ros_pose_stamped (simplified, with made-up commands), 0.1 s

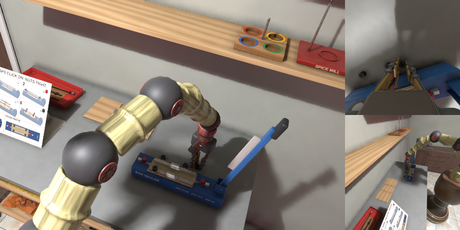R 699 -161 47, 0 0 -100, -23 -97 0, 19. Base. Camera -122 -318 1081, 69 26 -68, 43 -90 9
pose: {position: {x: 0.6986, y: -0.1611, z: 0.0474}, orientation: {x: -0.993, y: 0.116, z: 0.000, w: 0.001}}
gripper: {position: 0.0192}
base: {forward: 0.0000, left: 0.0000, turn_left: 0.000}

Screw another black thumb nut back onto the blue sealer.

pose: {position: {x: 0.6955, y: -0.1613, z: 0.0966}, orientation: {x: -0.998, y: 0.064, z: 0.000, w: 0.001}}
gripper: {position: 0.0091}
